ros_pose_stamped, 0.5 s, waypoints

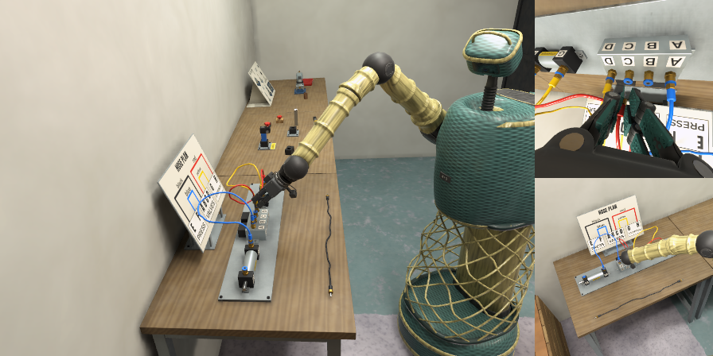R 954 -123 1018, 49 -49 -72, 71 70 1, 11. Base. Camera 1264 1142 1793, -24 -85 -46, -95 30 -8
pose: {position: {x: 0.9540, y: -0.1227, z: 1.0183}, orientation: {x: 0.357, y: 0.855, z: -0.141, w: 0.348}}
gripper: {position: 0.0110}
base: {forward: 0.0000, left: 0.0000, turn_left: 0.000}

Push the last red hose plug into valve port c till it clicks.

pose: {position: {x: 0.9550, y: -0.1214, z: 1.0043}, orientation: {x: 0.357, y: 0.855, z: -0.141, w: 0.348}}
gripper: {position: 0.0000}
base: {forward: 0.0001, left: 0.0000, turn_left: 0.000}
